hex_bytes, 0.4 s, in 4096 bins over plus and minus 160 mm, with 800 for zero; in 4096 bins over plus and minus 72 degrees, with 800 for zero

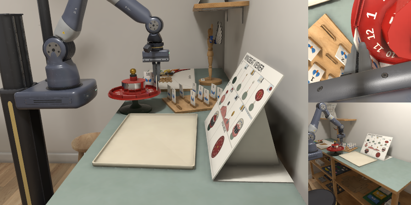R 0 252 1252, 0 100 0, -99 0 11, 2. Base. Camera 398, -1 28 96, 100 5 0

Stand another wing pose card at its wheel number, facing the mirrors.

6928317FE8067F9646FFF800800800
